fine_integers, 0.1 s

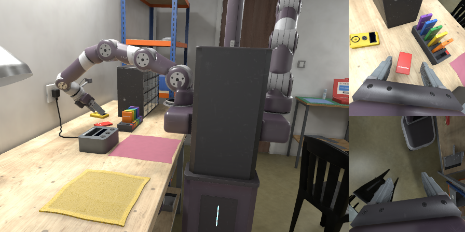R 299 -250 282, -9 1 -100, 13 99 0, 76. L 196 631 241, 55 -42 -72, -58 -81 2, 76. Base. Camera -919 48 562, 95 15 -27, 17 -98 4
29911,-24987,28174,-2012,-30438,-90,7597,19635,63107,24092,25720,-8161,10307,7585,0,0,0

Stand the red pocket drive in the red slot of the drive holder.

29942,-25027,28148,-2010,-30432,-78,7597,19480,63438,23206,25709,-8596,10507,7585,3,-7,0
